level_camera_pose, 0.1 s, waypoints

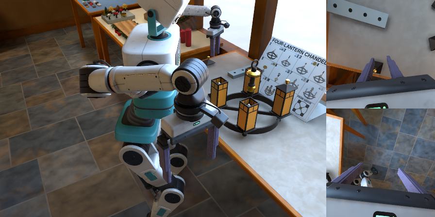R 40 557 519, 0 100 0, -85 0 -53, 128. L 285 815 1695, 3 100 -3, -63 -1 -78, 44. Base. Camera 1701, -3 59 81, 100 5 0
R510639380500600500415500447128 L571704674503600497437499422044 B500500500

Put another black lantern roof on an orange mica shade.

R510639380500600499416500446128 L565709689502600499437500422044
